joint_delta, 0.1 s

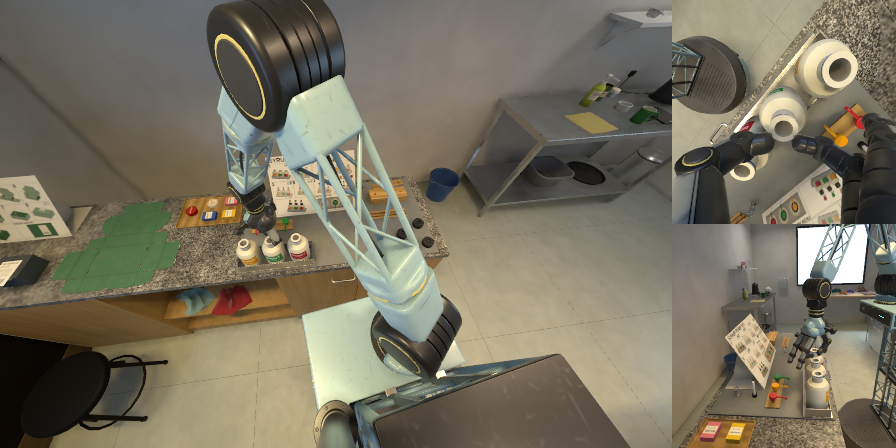R joints -34 33 0 117 0 30 3, 540 318 183, 0 0 -100, 86 51 0, 20, tips 0 -24 158, 30 107 170, 0 20 160, -30 107 170. Torso joints 659. Base. Camera 10 185 940, 56 -15 -81, -26 -97 0

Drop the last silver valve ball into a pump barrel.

R514483487527514490518503t500499500i500514489m500502500r500514490 B500500500
